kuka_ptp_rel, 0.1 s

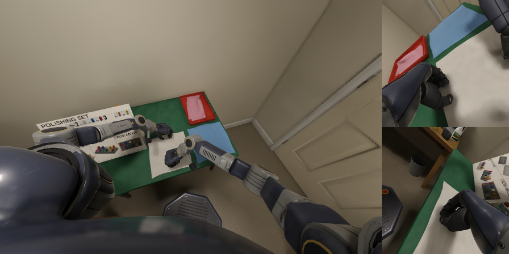R joints -8 34 -66 58 70 -58 -70, 307 163 15, -2 3 -100, -45 89 4, 0, tips 15 40 124, 21 54 126, 4 56 125, -13 56 122, -28 58 109. L joints 62 63 -120 67 -62 32 106, 470 262 17, 0 0 -100, -54 84 0, 26, tips 14 -26 124, 21 -68 125, 4 -67 125, -12 -68 121, -28 -70 109. Torso joints 686. Base. Head 12 56. Camera 103 17 755, 55 12 -83, 21 -98 0

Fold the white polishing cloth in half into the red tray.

R: PTP_REL {A1 0.21, A2 0.01, A3 -0.05, A4 0.40, A5 -0.16, A6 -0.22, A7 0.27}
R: GRIP(8.3)
L: PTP_REL {A1 -0.02, A2 0.07, A3 -0.05, A4 0.11, A5 -0.03, A6 -0.07, A7 0.13}
L: GRIP(27.1)
